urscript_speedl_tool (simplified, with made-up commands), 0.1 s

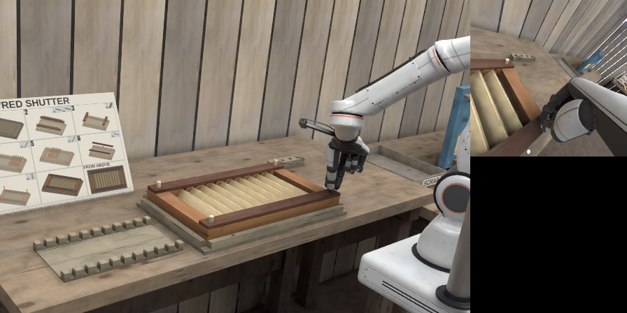R 356 632 1659, -1 100 7, 36 -6 93, 0, tips 22 57 176, 34 74 178, 9 80 177, -15 61 79, -31 60 72. Base. Camera 725, 4 33 94, 99 -11 0

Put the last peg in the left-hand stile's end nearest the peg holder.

speedl(in_tool([0.004, 0.000, 0.001, 0.00, 0.00, 0.00]), a=5)
rq_move(255)
set_thumb([0.000, 0.000, 0.000])
set_index([0.000, 0.000, 0.000])
set_middle([0.000, 0.000, 0.000])
set_ring([0.000, 0.000, 0.000])
set_little([0.000, 0.000, 0.000])
set_base([0.000, 0.000, 0.00])
